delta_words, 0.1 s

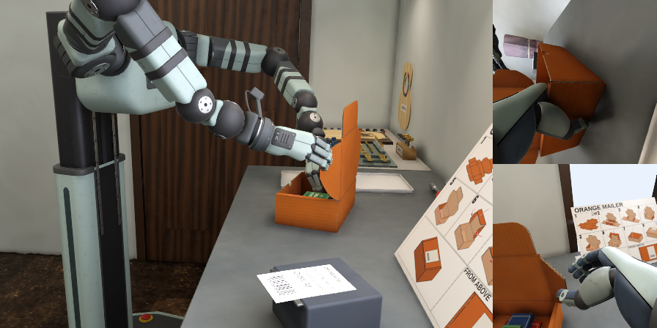R 141 214 910, 57 55 61, 76 -8 -64, 30, tips 12 18 104, 18 61 105, 3 61 105, -11 61 102. L 203 371 1153, 42 89 -18, 37 1 93, 3, tips 12 -29 104, 17 -45 103, 5 -45 105, -10 -47 101. Base. Camera 390, 0 25 97, 100 -1 0

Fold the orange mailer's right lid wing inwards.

R right 11 down 1 near 15 tipnear 1 ccw 13 tipleft 1 open 5t500496500i500504500m500504500r500504500 L down 16 away 2 tipaway 1 tipleft 1 close 3t505469484i499514493m499510495r500502499 B500500500
